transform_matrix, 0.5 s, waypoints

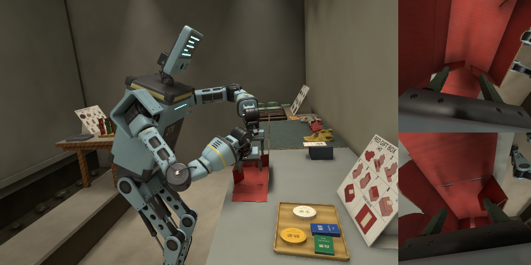R 504 -102 72, 6 47 -88, -100 -4 -9, 86. L 506 96 85, 1 -1 -100, -100 -5 -1, 70. Base. Camera 683 -1320 546, -31 93 -22, 95 29 -11
right matrix: 0.072 -0.996 0.058 0.504 -0.880 -0.036 0.473 -0.102 -0.469 -0.085 -0.879 0.072; gripper: 0.086
left matrix: 0.049 -0.999 0.014 0.506 -0.999 -0.049 -0.007 0.096 0.008 -0.014 -1.000 0.085; gripper: 0.070
base: 0.000 0.000 0.000

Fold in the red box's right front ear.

right matrix: 0.240 -0.969 0.053 0.508 -0.845 -0.181 0.503 -0.155 -0.478 -0.166 -0.862 0.085; gripper: 0.046
left matrix: 0.045 -0.999 0.005 0.500 -0.999 -0.045 0.004 0.100 -0.004 -0.005 -1.000 0.069; gripper: 0.071
